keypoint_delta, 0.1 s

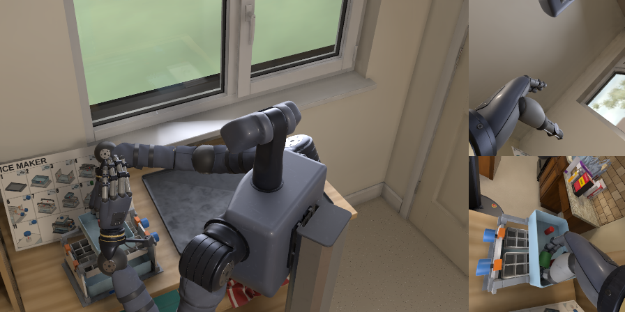R -355 1347 1292, -6 100 7, 1 7 -100, 29, tips 15 25 124, 23 68 125, 6 70 125, -10 41 60, -21 39 55. L -272 944 1067, -36 -47 81, -49 83 26, 96, tips 15 12 123, 21 -106 124, 4 -106 125, -13 -107 122, -28 -104 102. Base. Camera 1532, 2 64 77, 100 -3 0

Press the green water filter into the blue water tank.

R500499500500501486500499514t502518495i499489497m500492497r500501498l500501498 L500500500 B500500500
